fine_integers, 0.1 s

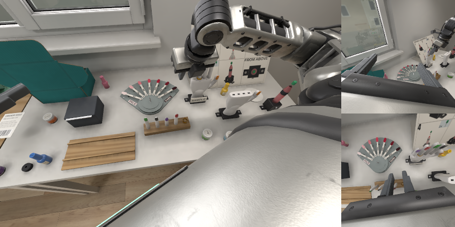R 372 -272 231, 40 -12 -91, -29 -96 0, 23. L 423 126 380, 54 -84 -7, -79 -48 -38, 110. Base. Head -33 56. Camera 100 -38 525, 47 -30 -83, -54 -84 0
37209,-27189,23057,29752,-4470,6556,2291,42323,12644,37991,15702,-13079,18199,11000,0,0,0,-5678,9777

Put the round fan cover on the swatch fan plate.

37209,-27179,23062,29739,-4473,6546,2291,42280,12696,38002,15705,-13074,18207,11000,0,0,-1022,-5667,9771
